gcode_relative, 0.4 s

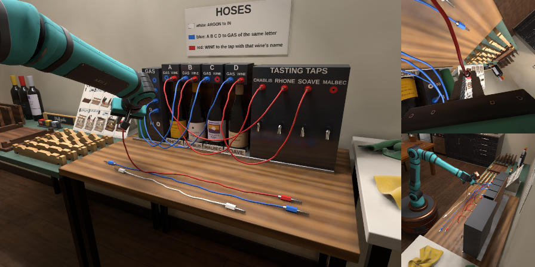R 795 250 177, 35 71 -61, -74 61 29, 15. Camera 99 -403 427, 86 41 -32, 42 -91 -3

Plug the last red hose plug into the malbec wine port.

G91 G1 X8.0 Y-83.3 Z52.7 A5.1 B5.4 C-10.7 S0.0
